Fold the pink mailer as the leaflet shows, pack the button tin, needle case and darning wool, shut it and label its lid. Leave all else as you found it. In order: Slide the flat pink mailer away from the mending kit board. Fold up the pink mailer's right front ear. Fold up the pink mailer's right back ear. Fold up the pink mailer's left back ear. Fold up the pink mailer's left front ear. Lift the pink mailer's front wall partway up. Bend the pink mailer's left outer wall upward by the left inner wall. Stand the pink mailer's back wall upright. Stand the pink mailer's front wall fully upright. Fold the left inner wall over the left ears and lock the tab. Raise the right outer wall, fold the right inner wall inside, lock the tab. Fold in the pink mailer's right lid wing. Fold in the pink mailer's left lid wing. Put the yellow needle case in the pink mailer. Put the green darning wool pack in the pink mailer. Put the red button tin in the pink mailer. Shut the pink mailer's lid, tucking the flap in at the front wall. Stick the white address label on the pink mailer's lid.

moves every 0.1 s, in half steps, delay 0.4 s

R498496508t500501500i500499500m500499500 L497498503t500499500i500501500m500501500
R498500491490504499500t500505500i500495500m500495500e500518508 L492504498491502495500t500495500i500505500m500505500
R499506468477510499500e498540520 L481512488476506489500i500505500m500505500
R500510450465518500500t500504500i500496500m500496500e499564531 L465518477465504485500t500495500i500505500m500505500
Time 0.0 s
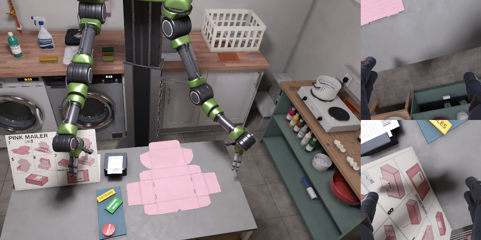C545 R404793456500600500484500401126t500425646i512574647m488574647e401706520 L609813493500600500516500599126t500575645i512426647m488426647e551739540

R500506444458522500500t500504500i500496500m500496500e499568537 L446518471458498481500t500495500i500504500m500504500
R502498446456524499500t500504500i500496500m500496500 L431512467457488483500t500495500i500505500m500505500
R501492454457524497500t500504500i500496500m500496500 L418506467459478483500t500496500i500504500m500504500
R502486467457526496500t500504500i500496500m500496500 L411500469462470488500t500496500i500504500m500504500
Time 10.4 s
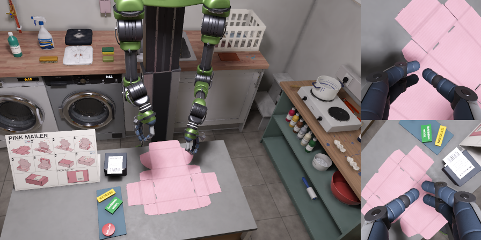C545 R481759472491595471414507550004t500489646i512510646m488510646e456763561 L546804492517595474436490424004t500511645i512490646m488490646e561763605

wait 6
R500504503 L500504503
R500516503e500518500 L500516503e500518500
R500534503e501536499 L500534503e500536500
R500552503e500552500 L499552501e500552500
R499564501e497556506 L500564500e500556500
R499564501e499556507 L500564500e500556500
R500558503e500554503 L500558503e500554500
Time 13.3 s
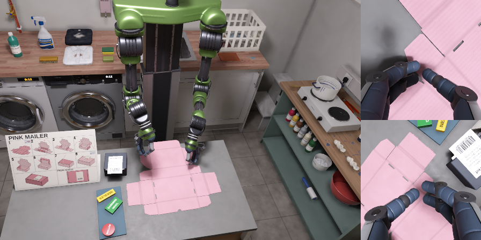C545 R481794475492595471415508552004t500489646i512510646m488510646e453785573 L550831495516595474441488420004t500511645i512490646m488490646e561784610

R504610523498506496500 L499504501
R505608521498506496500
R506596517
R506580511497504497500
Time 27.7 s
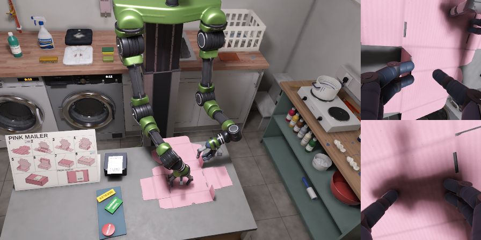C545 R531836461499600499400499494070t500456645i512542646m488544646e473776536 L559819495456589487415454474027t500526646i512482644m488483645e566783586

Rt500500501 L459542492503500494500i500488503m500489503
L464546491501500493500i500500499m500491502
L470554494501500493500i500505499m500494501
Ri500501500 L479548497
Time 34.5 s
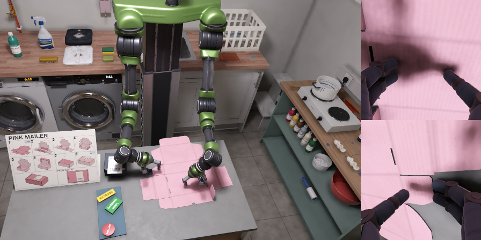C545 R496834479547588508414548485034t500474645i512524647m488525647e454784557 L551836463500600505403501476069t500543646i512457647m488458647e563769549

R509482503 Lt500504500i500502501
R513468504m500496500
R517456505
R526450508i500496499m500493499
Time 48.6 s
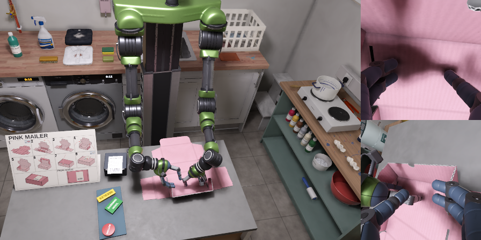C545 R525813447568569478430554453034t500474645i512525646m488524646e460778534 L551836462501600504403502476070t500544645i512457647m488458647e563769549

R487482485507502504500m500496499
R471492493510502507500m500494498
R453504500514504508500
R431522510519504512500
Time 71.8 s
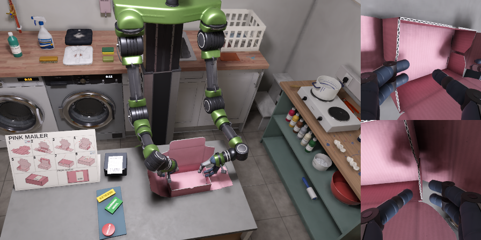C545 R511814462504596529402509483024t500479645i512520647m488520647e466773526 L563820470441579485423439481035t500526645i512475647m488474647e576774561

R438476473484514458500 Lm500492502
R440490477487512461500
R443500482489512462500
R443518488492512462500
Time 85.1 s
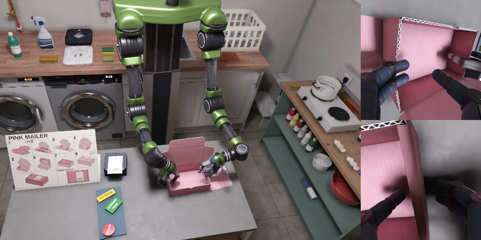C545 R515829460505600498402505480045t500469646i512531646m488530647e465779539 L562820470441579485423439481034t500526645i512474646m488475647e576774561

R511474502503500497500 Li500496502
R520484505503500494500
R527490506501500493500
R527492506503500491500
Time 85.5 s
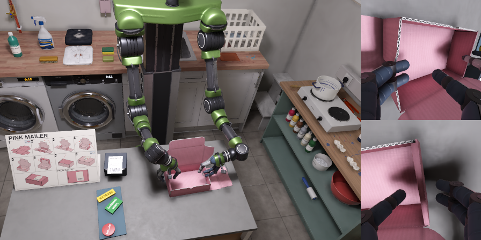C545 R515819459505600500402505481045t500469646i512531646m488530647e466778536 L562820470441579485423439481034t500526645i512475646m488475647e576774561

R527494506503500491500
R523496505501500493500
R516506504 Li500495500
R509516503500500497500
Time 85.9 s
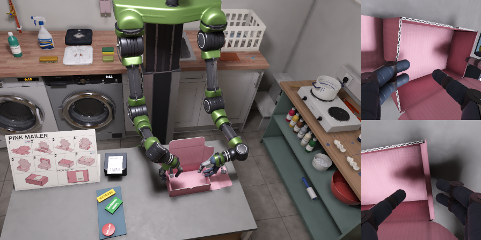C545 R519817460508600501402508481045t500469646i512531646m488530647e467777535 L562820470441579485423439481034t500526645i512475647m488475647e576774561

R503524503
R500530503
R499538501i500500501m500501501 Lm500495500
R499546501
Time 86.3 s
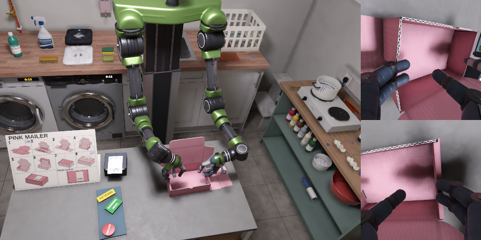C545 R522818460511599502402511481045t500469646i512531646m488530647e468777535 L562820470441579485423439481034t500526645i512475647m488475647e576774561

R500544503m500504502
R501540501i500503504m500507503
R503526503504498496500m500509503 Li500499500
R503512503i500504506m500510504 Li500501500
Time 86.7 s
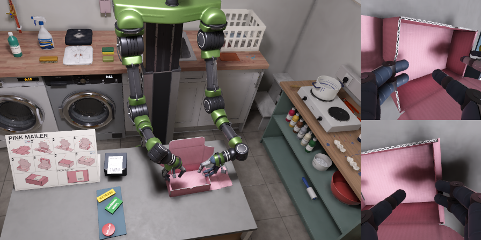C545 R522819460510599501402510482042t500469646i512529644m488526645e468777535 L562820471441579484423439481035t500526645i512473647m488474647e577774561

R503500503i500505506m500511504 Lm500496501
R500490503m500511503 Li500501500
R499492501
Ri500502502m500507501 Li500498501
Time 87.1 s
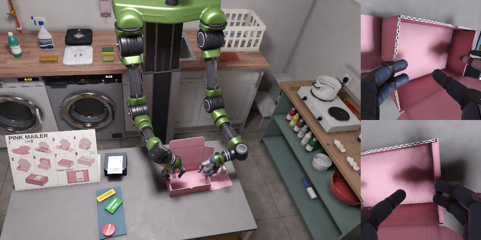C545 R522819460510600501402510482042t500469646i512529644m488526645e468777535 L562820471440579485423439481035t500526645i512473647m488475646e577774561

Rm500504500 Lm500496502
R497498503i500501500m500501500
Rm500498499
Ri500501499m500495499 Li500496501
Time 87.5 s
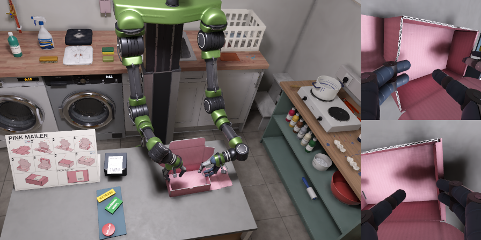C545 R523818460511599502402511481048t500469646i512532649m488535648e468777535 L563820470440579485424439481033t500526645i512476646m488475646e577774561

Rm500495499 Lm500495501
R508496500507504504500t500492500i500506498m500503499 L493504502
R527490498517512511500m500505499 L484504499
R544484497526518516500 L477502498i500496501
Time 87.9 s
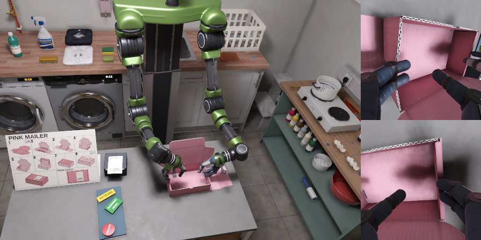C545 R522817460512599502403512481048t500469646i512532649m488535648e467777535 L562820470440579485423439481033t500526645i512476647m488475647e576774561

R554482498532522519500 L476500499
R551484498532522519500 L483492501m500496500
R547488500530520517500 L492482503
R538496500525518515500 L502472504500500500500i500498500
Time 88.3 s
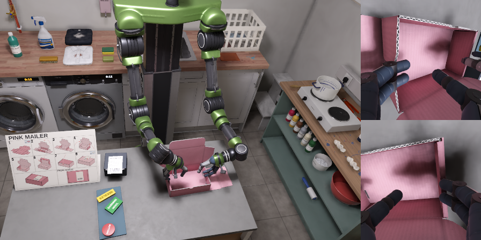C545 R525816460508599510401509487058t500462646i512537647m488537647e470775531 L561820470440579485423439481034t500526645i512476647m488475647e576775561

R530506500522516512500 L509466505i500501499m500502499
R521522501519514509500 L520468508500500497500i500502499m500503499
R514542502517512505500 L532474510m500503499
R504570504514510499500 L550488514501498496500i500502500m500502500
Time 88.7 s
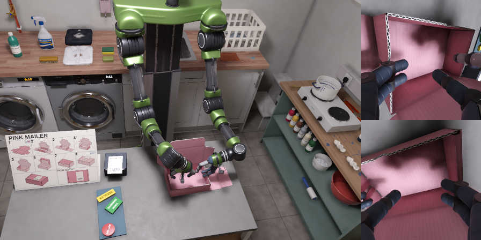C545 R534815460499596527400499500060t500461646i512538647m488538646e478769522 L559818470440579485424438481037t500526645i512472648m488471647e575775562

R493596505510508495500 L571504517504498493500
R487600505 L591522522504496490500i500501500
R489578503 L604536526502496489500
R494554503500502500500 L610546528502494489500
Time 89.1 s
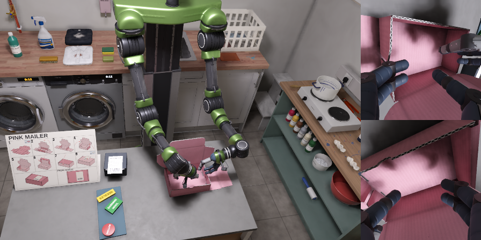C545 R537821460498593537400495507060t500461646i512538647m488538646e481765518 L564814471441580485423440480035t500526645i512474647m488474646e576775563

R497538503 L613552528504494487500
R497528503 L611556527504494487500
L613558526504494487500
Ri500498501 L591550519504496490500
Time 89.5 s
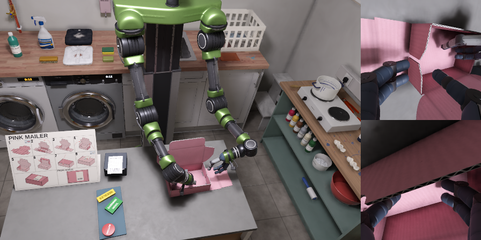C545 R535835460500592540400497509060t500461646i512538647m488538646e480764516 L581819475446583485420444477034t500526645i512475647m488475647e582774562

L556532511
L524514503
Ri500497502
Ri500496502
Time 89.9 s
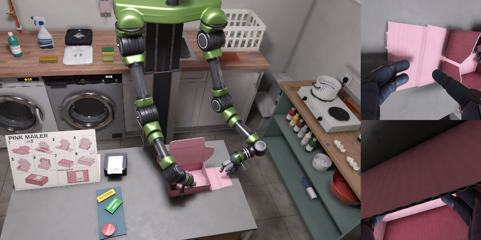C545 R536836460500592539401496510060t500461645i512540645m488538646e481762515 L599828480452586485418450474034t500526645i512475647m488475647e590769560

hold
Rt500498501i500495503
hold
L497500494
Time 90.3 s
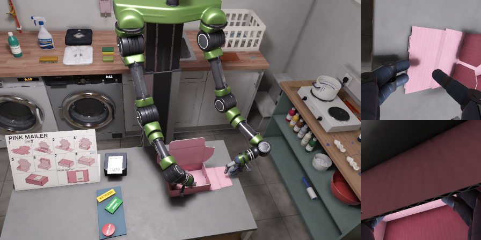C545 R536836460500592539401495510060t500461645i512540645m488538646e481762515 L602830480453587485417451473034t500526645i512475647m488475647e592768559

Ri500495502
L497500494
Ri500494502
hold
hold
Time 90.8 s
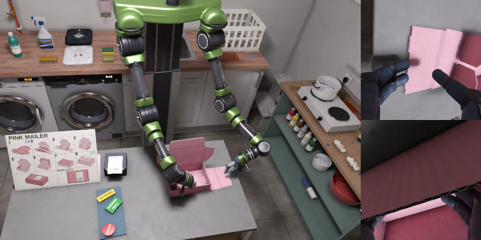C545 R536835460499592539401495510061t500461646i512540646m488538646e481762514 L602830480453587485417451473034t500526645i512475647m488475647e592768559

R494524503500498497500 L496510499
L494520500
Ri500493501 L491526497
L490524496
L486518495
L480512495
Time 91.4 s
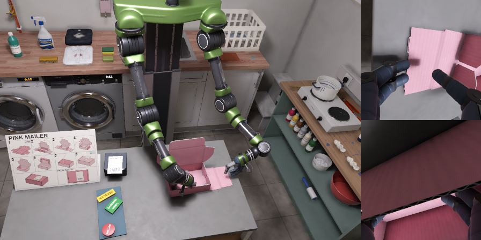C545 R536835460499592539401495510061t500461646i512539647m488538646e482762514 L602831480453587485417451473034t500526645i512475647m488475647e592768558

Ri500492501
L487502496
L489496498500498500500m500502500
Ri500491501 L489486498m500503500
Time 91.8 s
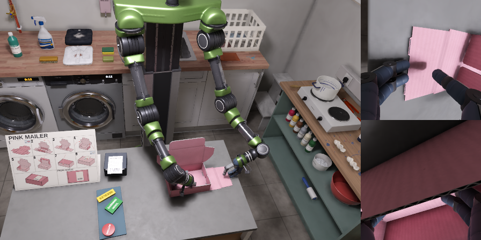C545 R536835460499592539401495510061t500461646i512539647m488538646e482762514 L600834479453587485417451473034t500526645i512475647m488475646e592768558

L486472498m500504500
R493524504 L483462495i500503499m500506500
L479458494i500505499m500508499
Ri500490500 L474458492m500510499
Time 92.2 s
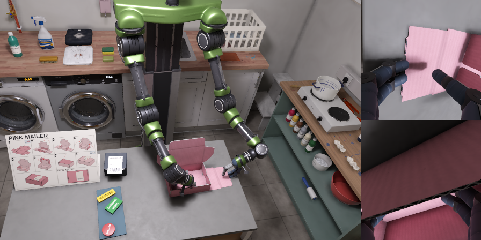C545 R536835460499592539401495510061t500461646i512540647m488538646e482762514 L599834479454588485417452473037t500526645i512473647m488471647e591769559

L471460493i500507498m500512498
L469466493i500508498m500513497
Ri500489500 L470474494i500504499m500515497
Rt500499500 L476482494499502504500i500499501m500517497
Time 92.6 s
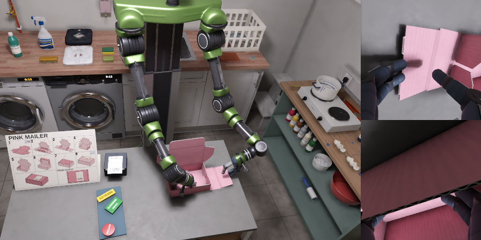C545 R536835460499592539401495510061t500461646i512540647m488538646e481762514 L598828479455588485416452473040t500526645i512471647m488468648e588771561

L489492498i500498501m500517497
L503502500500500503500
L517508502i500499500m500509498
Ri500490501 L526506505500498500500m500498501
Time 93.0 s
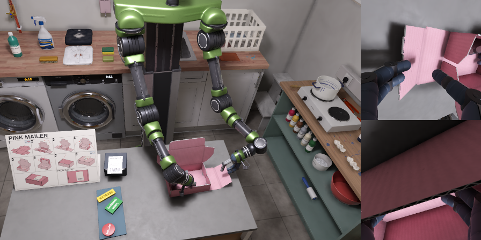C545 R536835460499592539401495510061t500460646i512539646m488538646e481762515 L595822478455588485416453473035t500526645i512477646m488470647e586772562

Rt500501501 L533506506m500492502
L534508507500498497500m500491502
L527518506
Rt500501500 L517528502500500500500m500496501
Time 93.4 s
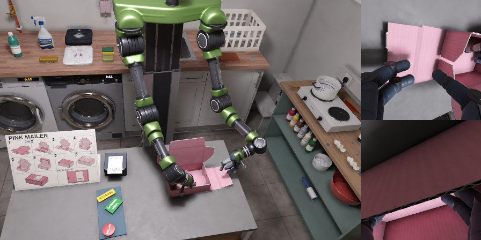C545 R535835460499592539401495510062t500459645i512538646m488538646e481762515 L595822478454588485417452473029t500526645i512475647m488485644e587771561

Ri500489501 L508538500
Rt500501500 L504544498m500499500
L501548499
L499548499
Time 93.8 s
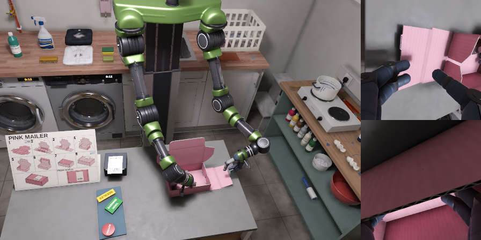C545 R536835460499592539401495510061t500460646i512539646m488538646e481762515 L600823480455588485417452472033t500526645i512475647m488477646e590770561

Rt500502501 L499536499500500500500
hold
hold
Ri500488500
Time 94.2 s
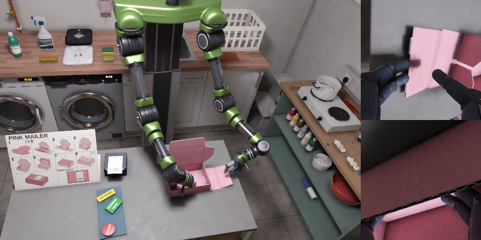C545 R536835460499592539401495510061t500460645i512539647m488538646e481762515 L601831480454587485417451473034t500526645i512475647m488475647e592769559

hold
Rt500501500
Ri500487500 L487500496
L470500491
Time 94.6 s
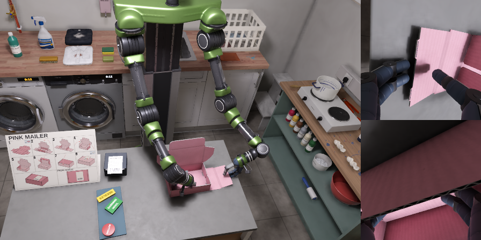C545 R536835460499592539401495510061t500461646i512539647m488538646e481762515 L601834480454587485417451473034t500526645i512475647m488475646e592768558

Rt500502500 L454500488
L446498485
L447498486
Ri500487500 L451498488
L460492487
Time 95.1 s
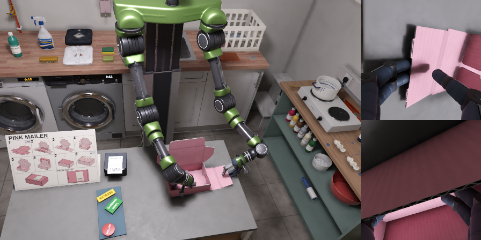C545 R536835460499592539401495510061t500460646i512539647m488538646e481762515 L598834479454587485417451473034t500526645i512475647m488475647e590769559

L466482490
L463464490
Rt500503500i500486500 L454446488
L446438485
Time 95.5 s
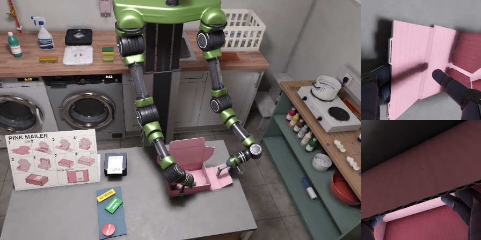C545 R536835460499592539401495510061t500460646i512539647m488538646e481762515 L590833477454588485417452473034t500526645i512475647m488475647e586772560

L440442485m500502500
L439452484m500503500
Ri500486499 L440464485
L444476484i500502500m500504500
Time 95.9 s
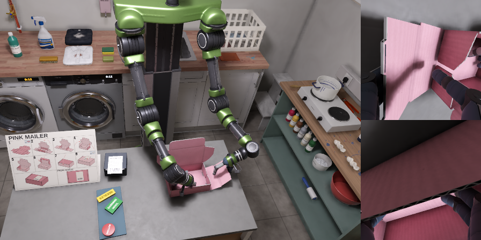C545 R536835460499592539401495510061t500460646i512539647m488538646e481762515 L583826475454588485417452473035t500526645i512474647m488473647e582774563

L447486486m500504499
Ri500485499 L454494488
L461498489500500503500m500503499
L477498492i500499500
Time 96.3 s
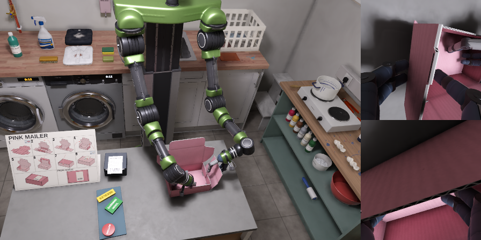C545 R536835460499592539401495510061t500460645i512539646m488538646e481762515 L574819473454588485417452473035t500526645i512474647m488474647e577775564

Rt500504500i500485500 L494498497i500499500m500502500
L510496501500500500500
L519496504
L530492506
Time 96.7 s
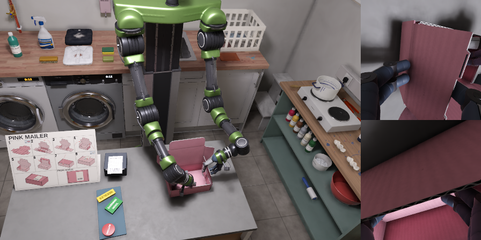C545 R535835460499592539401495510061t500460645i512539646m488538646e481762515 L567818471453587485417451473033t500526645i512476647m488476646e575776564

L543488510
Rt500504500 L560480512
L574470517501500499500m500501500
Rt500505500 L588462519501498499500
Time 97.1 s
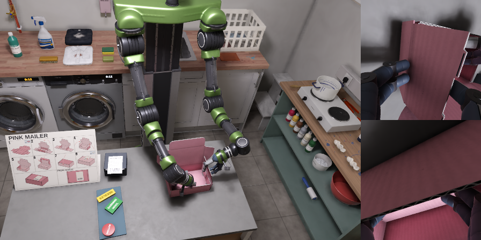C545 R536835460499592539401495510061t500460645i512539646m488538646e481762515 L570817472453587485417451473034t500526645i512475647m488476647e576776564

Ri500484500 L599456523500494497500m500499500
L586462519
L553476514
L523490505m500499500
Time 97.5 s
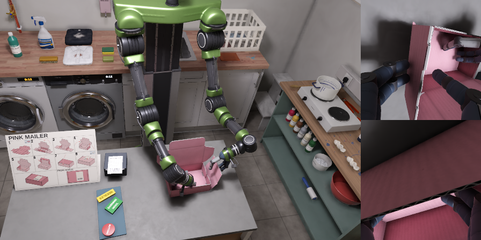C545 R536835460499592539401495510061t500460645i512539646m488538646e481762515 L581812475454587485417451473033t500526645i512475647m488476647e580774563

hold
hold
hold
L510506504495494512500t500499500i500501500m500501500
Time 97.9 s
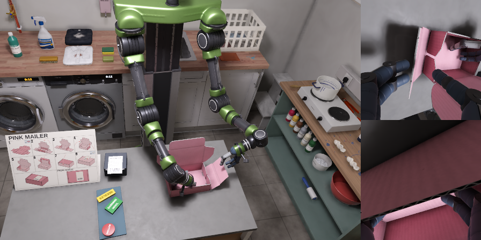C545 R536835460499592539401495510061t500461645i512539647m488538646e481762515 L592807478455588483417452471034t500526645i512475647m488475647e585773563

Ri500483499 L522510509490488526500t500492498i500506499m500506499
L533518517484482537500t500497500i500503500m500503500
L537520518483482539500t500493498i500506499m500505499
L539528517483482536500t500485494i500512496m500512496
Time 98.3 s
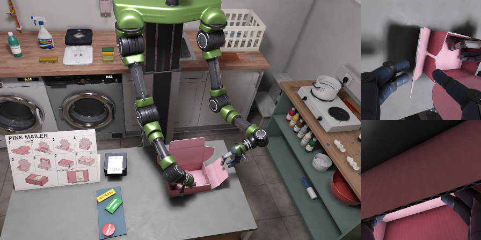C545 R536835460499592539401495510060t500461645i512539647m488538646e481762515 L593807478454587483418451471034t500526645i512475647m488475647e585773564

L539532514487484532500t500498500i500502500m500502500
L529534510490488523500t500494499i500506499m500506499
L516534504494492516500t500509504i500495502m500495502
L499536499
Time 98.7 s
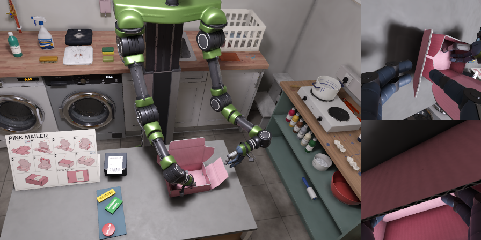C545 R536835460499592539401495510060t500461645i512539647m488538646e481762515 L598810480439573470433432469018t500517643i512482645m488482645e588774568

L486538495499498504500
L474540492
L468542490
L466536490501502499500
